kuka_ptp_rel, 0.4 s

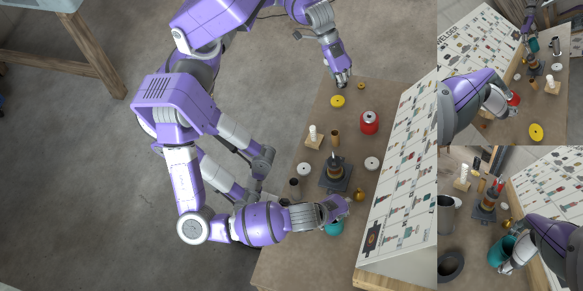R joints 43 46 -21 100 73 -69 -41, 472 -222 75, 1 1 -100, 50 87 1, 71, tips 15 2 125, 23 88 125, 6 87 125, -10 40 66. L joints 33 56 -10 137 63 -76 2, 383 187 183, 0 1 -100, -71 70 1, 13, tips 15 -27 124, 15 -67 126, 7 -43 74, -10 -40 66. Torso joints 432. Base. Camera 709 -817 1527, -38 42 -82, 91 35 -23

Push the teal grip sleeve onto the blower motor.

R: PTP_REL {A1 -0.05, A2 0.02, A3 0.02, A4 -0.04, A5 0.04, A6 0.04, A7 -0.08}
R: GRIP(57.2)
R: SET_thumb({thumb_x 0.1, thumb_y 7.0, thumb_z -0.7})
R: SET_index({index_x 0.0, index_y -6.1, index_z 0.0})
R: SET_middle({middle_x 0.0, middle_y -6.2, middle_z 0.0})
L: GRIP(13.5)
